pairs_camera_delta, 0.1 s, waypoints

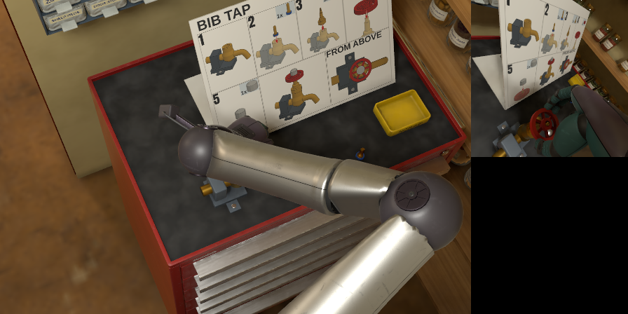R 6 -6 1284, -4 43 90, 65 -67 35, 50, tips 15 14 124, 24 78 125, 7 79 125, -10 41 59, -21 40 54. Base. Camera 1300, 4 -43 -90

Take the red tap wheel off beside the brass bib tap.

position x=-4 y=-17 z=-24 rotation rx=+0.2 ry=+0.0 rz=+0.0 grip=-14 thumb thumb_x=+1 thumb_y=+23 thumb_z=-4 index index_x=-1 index_y=-11 index_z=-2 middle middle_x=+0 middle_y=-11 middle_z=-3 ring ring_x=+0 ring_y=+1 ring_z=-2 little little_x=+0 little_y=+1 little_z=-1 | base forward=+0 left=+0 turn_left=+0.0
